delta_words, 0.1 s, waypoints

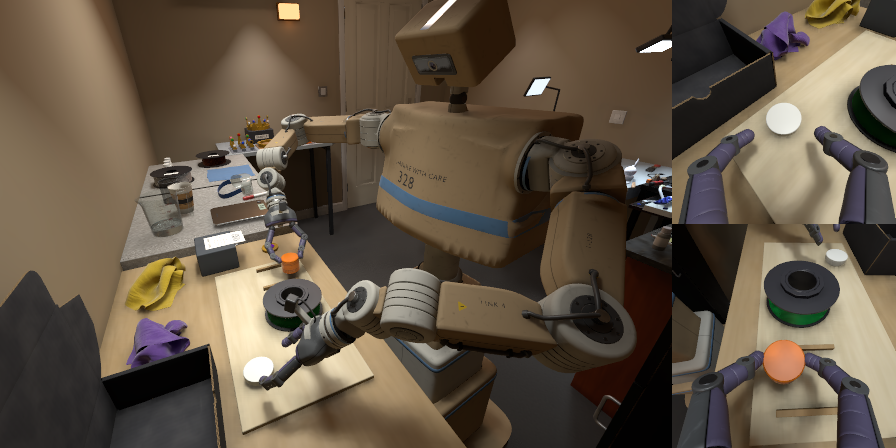R -145 471 752, 24 72 -65, -94 0 -35, 42, tips 0 -30 146, 0 29 146. L -122 478 409, -70 68 22, 30 0 95, 69, tips 0 43 146, 0 -43 147. Base. Camera 542, -1 45 90, 100 3 0

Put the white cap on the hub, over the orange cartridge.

R up 29 near 9 ccw 1 close 14t500518494i500474491 L up 1 tipleft 1 open 1t500500500i500500500 B500500500
